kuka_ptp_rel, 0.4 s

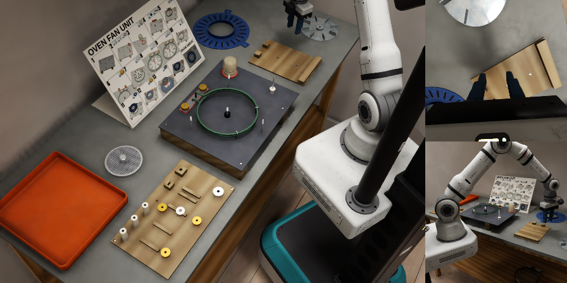R joints 15 39 94 0 47 76, 616 -153 100, 0 0 -100, -100 2 0, 38. Torso joints 493. Base. Camera -402 826 1170, 52 -32 -79, -52 -85 0

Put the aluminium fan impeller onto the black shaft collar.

PTP_REL {A1 7.44, A2 7.87, A3 -10.03, A4 0.02, A5 2.14, A6 -7.45}
